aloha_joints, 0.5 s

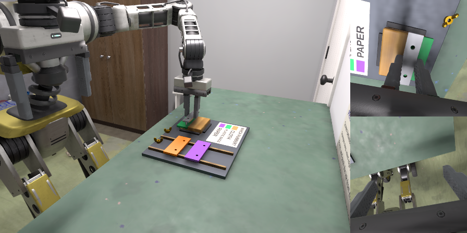R joints 115 57 -94 122 -70 97 -114, 347 -207 243, 0 0 -100, 0 -100 0, 110. L joints 100 56 -116 115 -92 72 151, 393 237 59, 0 0 -100, -100 -5 0, 21. Torso joints 375. Base. Camera 723 -470 397, -44 80 -41, 87 49 0
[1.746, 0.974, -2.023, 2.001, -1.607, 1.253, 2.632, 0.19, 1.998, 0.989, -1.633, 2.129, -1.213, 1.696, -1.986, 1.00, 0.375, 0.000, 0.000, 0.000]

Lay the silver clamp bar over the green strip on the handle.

[1.738, 1.011, -2.033, 2.037, -1.635, 1.246, 2.636, 0.00, 1.998, 0.989, -1.633, 2.129, -1.213, 1.696, -1.986, 1.00, 0.375, 0.000, 0.000, 0.000]
